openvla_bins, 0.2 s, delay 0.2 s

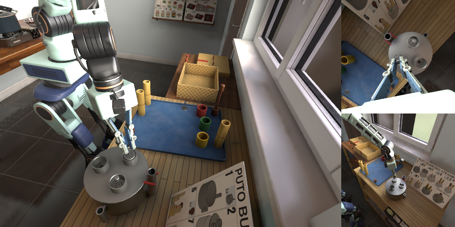R -126 90 485, 8 84 53, -74 41 -53, 12. Base. Camera 586, 6 -75 -66

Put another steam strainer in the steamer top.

127 135 134 128 128 128 0 128 128 128
